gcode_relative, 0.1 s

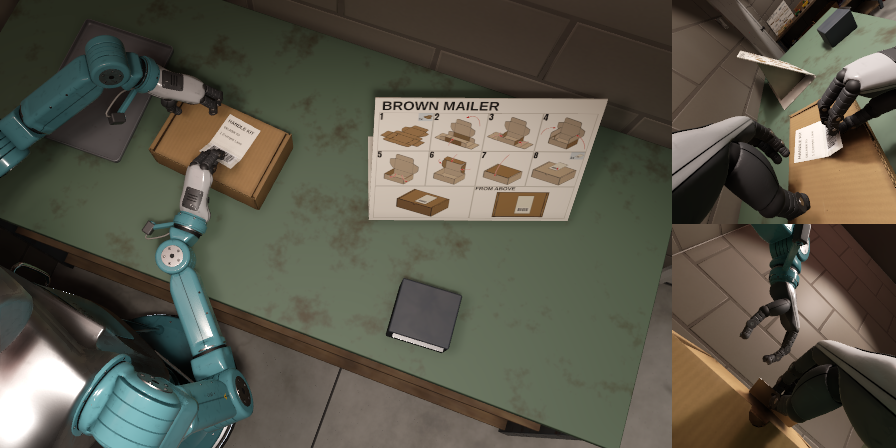R 513 -21 919, 84 13 -53, 52 9 85, 0, tips 16 40 124, 21 52 125, 4 51 125. L 570 52 965, 9 2 -100, -52 85 -3, 53, tips 15 -13 124, 21 -81 125, 4 -81 125. Base. Camera 178 -479 2173, 25 13 -96, 48 -87 0

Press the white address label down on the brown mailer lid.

T2 G91 G1 X1.5 Y-5.0 Z-1.9 A0.0 B0.0 C0.0 S45.2
T2 M100 (thumb) 0.0 -1.1 0.0
T2 M100 (index) 0.0 1.4 0.0
T2 M100 (middle) 0.0 1.4 0.0
